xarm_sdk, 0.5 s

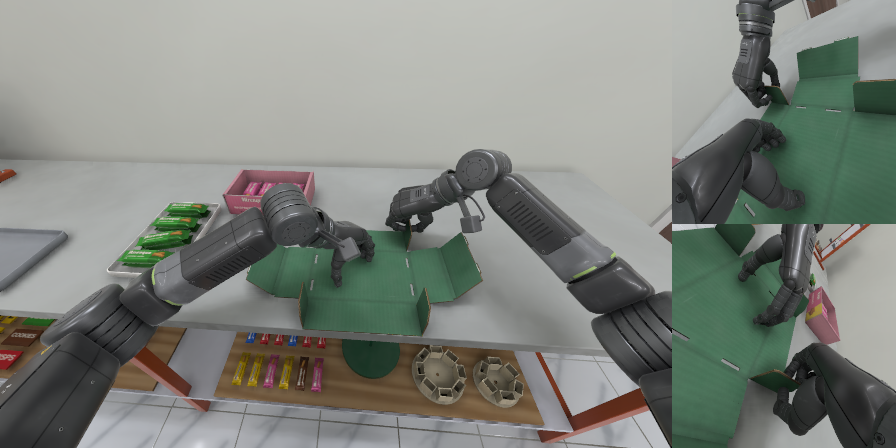R 658 -119 806, 25 -3 -97, 14 99 0, 0, tips 18 35 105, 20 50 105, 6 44 72, -10 40 63, -21 39 57. L 543 -1 798, -5 -10 -99, -76 65 -2, 76, tips 15 -1 124, 21 -92 125, 4 -92 125, -12 -93 122, -28 -94 107. Base. Head 4 28. Camera 200 6 1222, 75 6 -66, 7 -100 -2
right.set_servo_cartesian([657.6, -119.1, 805.7, 179.9, 14.7, 171.7])
right.set_gripper_position(0)
right.move_thumb(17.6, 35.2, 105.4)
right.move_index(19.9, 50.0, 104.5)
right.move_middle(6.1, 44.3, 72.4)
right.move_ring(-9.8, 40.1, 63.4)
right.move_little(-21.0, 39.3, 57.4)
left.set_servo_cartesian([543.5, -0.6, 797.7, -178.6, -6.5, -130.6])
left.set_gripper_position(675)
left.move_thumb(15.0, -0.9, 124.4)
left.move_index(20.9, -91.9, 125.0)
left.move_middle(4.1, -92.4, 125.1)
left.move_ring(-12.3, -93.3, 121.7)
left.move_little(-27.6, -94.2, 107.3)
base.move(0.0, 0.0, 0.0)
head.move(4.0, 28.0)

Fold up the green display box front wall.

right.set_servo_cartesian([642.7, -119.5, 821.9, 179.8, 38.1, 171.7])
right.set_gripper_position(2)
right.move_thumb(19.6, 51.2, 97.4)
right.move_index(21.6, 39.1, 98.8)
right.move_middle(6.1, 45.0, 68.4)
right.move_ring(-9.7, 40.0, 58.7)
right.move_little(-20.7, 39.3, 53.6)
left.set_servo_cartesian([542.8, 0.3, 782.6, -178.7, -6.8, -130.6])
left.set_gripper_position(657)
left.move_thumb(14.0, -6.4, 124.5)
left.move_index(20.9, -92.1, 125.0)
left.move_middle(3.1, -97.5, 127.0)
left.move_ring(-12.3, -93.1, 121.7)
left.move_little(-27.9, -94.5, 107.4)
base.move(0.0, 0.1, 0.0)
